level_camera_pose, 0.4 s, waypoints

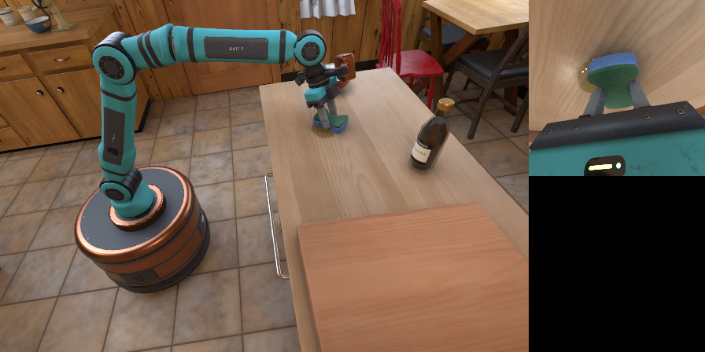R 152 528 734, 28 94 -20, 62 -1 79, 39. Camera 1480, -7 72 69, 99 10 0
R538632434528594480562499579039

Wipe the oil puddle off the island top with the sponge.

R533633427527594479562500578039
